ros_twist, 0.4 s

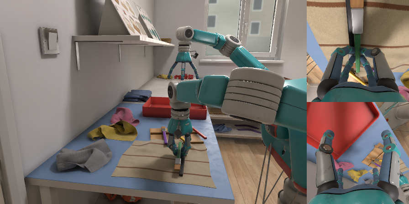R 505 -284 229, 0 0 -100, 0 100 0, 126, tips 0 -73 123, 72 0 123, 0 72 123, -72 0 123. L 493 148 28, -1 -6 -100, 71 70 -4, 15, tips 0 13 123, 15 0 123, 0 -15 123, -14 0 122. Base. Camera 464 826 371, 17 -95 -24, -98 -18 0

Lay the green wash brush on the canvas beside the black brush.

right_twist: {linear: {x: 0.000, y: 0.000, z: 0.000}, angular: {x: 0.00, y: 0.00, z: 0.00}}
right_gripper: {position: 0.126}
right_thumb: {thumb_x: 0.000, thumb_y: 0.000, thumb_z: 0.000}
right_index: {index_x: 0.000, index_y: 0.000, index_z: 0.000}
right_middle: {middle_x: 0.000, middle_y: 0.000, middle_z: 0.000}
right_ring: {ring_x: 0.000, ring_y: 0.000, ring_z: 0.000}
left_twist: {linear: {x: 0.008, y: 0.000, z: -0.004}, angular: {x: 0.00, y: 0.00, z: 0.00}}
left_gripper: {position: 0.000}
left_thumb: {thumb_x: 0.000, thumb_y: 0.000, thumb_z: 0.000}
left_index: {index_x: 0.000, index_y: 0.000, index_z: 0.000}
left_middle: {middle_x: 0.000, middle_y: 0.000, middle_z: 0.000}
left_ring: {ring_x: 0.000, ring_y: 0.000, ring_z: 0.000}
cmd_vel: {linear: {x: 0.000, y: 0.000}, angular: {z: 0.000}}
